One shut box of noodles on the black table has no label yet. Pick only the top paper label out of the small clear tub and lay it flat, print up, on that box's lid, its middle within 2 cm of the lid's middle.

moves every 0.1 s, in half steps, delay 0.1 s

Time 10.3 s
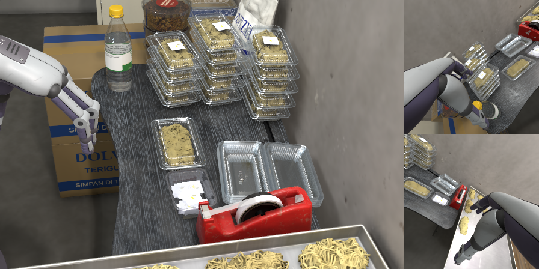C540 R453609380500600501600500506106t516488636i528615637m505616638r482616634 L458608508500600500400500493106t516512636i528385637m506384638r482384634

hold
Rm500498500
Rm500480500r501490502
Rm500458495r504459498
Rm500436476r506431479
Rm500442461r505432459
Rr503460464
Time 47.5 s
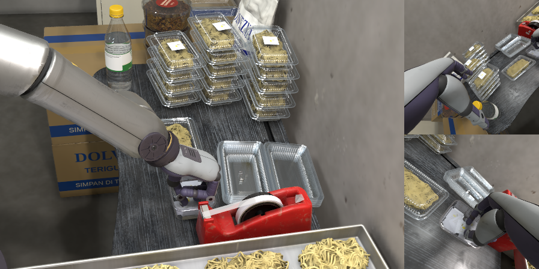C540 R508676417500600500597500524000t517536636i523563637m506534592r489529581 L458608508500600500400500493106t517512636i528385637m505384638r482384634

hold
Rm500500496r500501497
hold
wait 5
R500500500
hold
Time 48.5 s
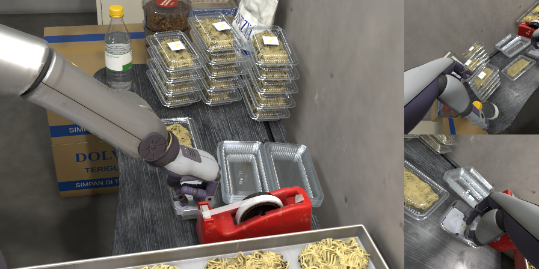C540 R507676417500600500597500524000t517536636i523563637m506533586r489529575 L458608508500600500400500493106t517512636i528385637m505384638r482384634

R500498500
R500496500
R500494500
R500492500
R502492501
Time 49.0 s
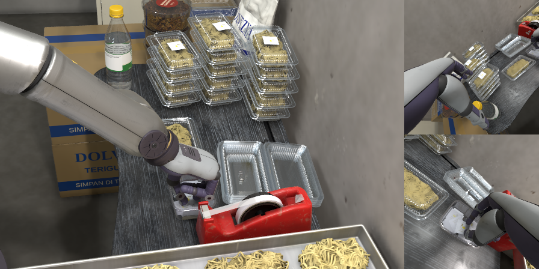C540 R507676417500600500597500524000t517536636i524563637m506533586r489529575 L458608508500600500400500493106t517512636i528385637m505384638r482384634

R502492501
R500494500
hold
hold
R500488500
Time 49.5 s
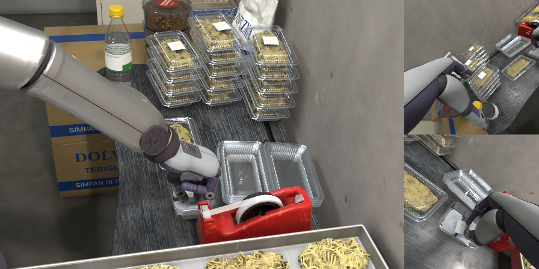C540 R507674417500600500597500524000t517536636i524563637m505533586r489529575 L458608508500600500400500493106t517512636i528385637m506384638r482384634

R499472504
R498456516
R495450532i500499500
R490458552
R486470567500500500500
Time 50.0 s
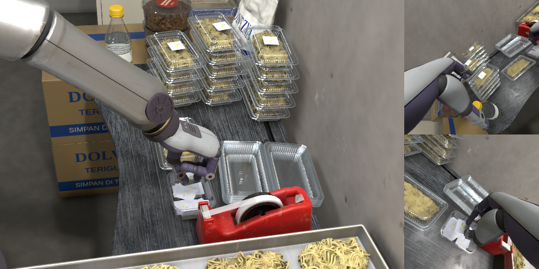C540 R506665422500600500597500524000t517537636i523563637m506533586r489529575 L458608508500600500400500493106t517512636i528385637m505384638r482384634

R487482576
R486492580499500497500
R484500581
R484504579501500498500
R486514576
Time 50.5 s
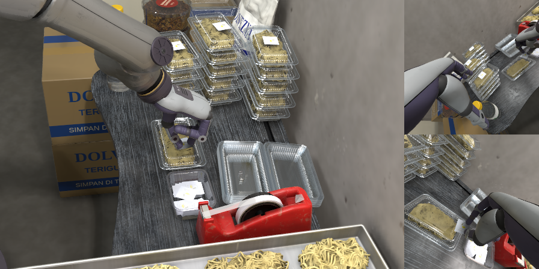C540 R502662443501600500597499524000t517537636i523563637m505533586r489529575 L458608508500600500400500493106t517512636i528385637m505384638r482384634

R486522567
R490528545
R496528524
R499522510
R501514504
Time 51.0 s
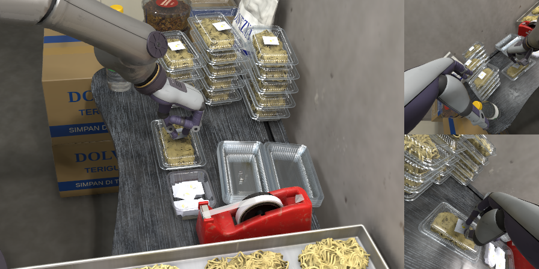C540 R500667456501600500597499524000t517537636i523563637m506533586r489529575 L458608508500600500400500493106t517512636i528385637m506384638r482384634

hold
hold
hold
hold
Rt500501500i500499500m500500501r500500501
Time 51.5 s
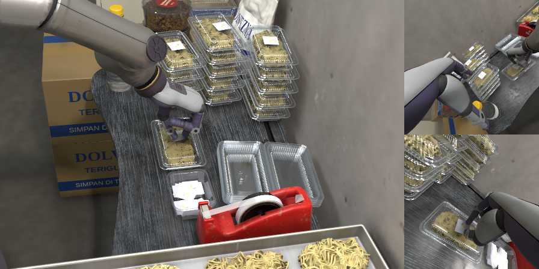C540 R500669457502600500597498524000t517537636i524563637m506533586r489529575 L458608508500600500400500493106t517512636i528385637m506384638r482384634

Rt499498500i500503500m500501506r500500506
Rt499495501i500507501m500503510r500502509
Rt500494501i501508501m500501508r500502510
Rt500496501m500503508r500501508
hold
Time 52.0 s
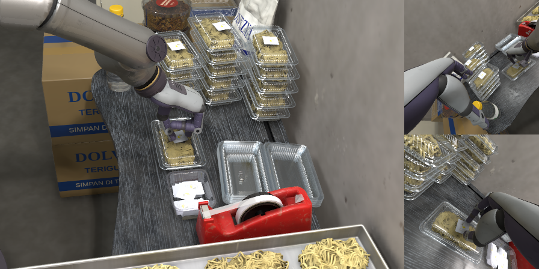C540 R500669457502600500597498524002t517533637i524569638m506535594r489530584 L458608508500600500400500493106t517512636i528385637m505384638r482384634

Rr500500502
hold
R500498500
hold
R500492500
R498482499
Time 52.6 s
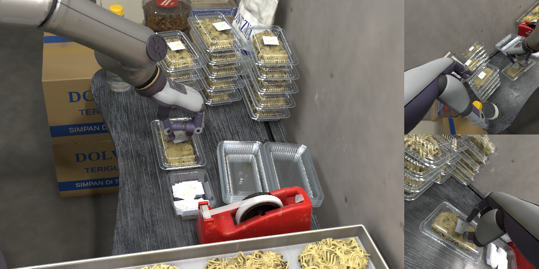C540 R500669457502600500597498524007t517531637i524571638m505537599r489531588 L458608508500600500400500493106t517512636i528385637m505384638r482384634

R495464496
R487448493
R479436488
R467432484
R464440483
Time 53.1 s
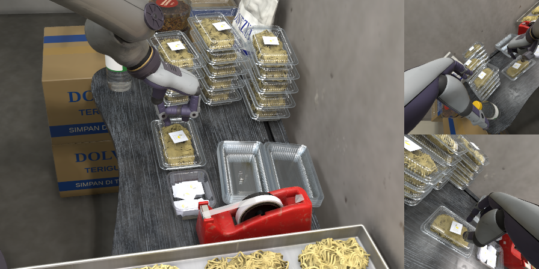C540 R496656455502600501597498524007t517531637i524571638m506537599r489531588 L458608508500600500400500493106t517512636i528385637m505384638r482384634

R466454483
R477474487
R489490494
hold
hold
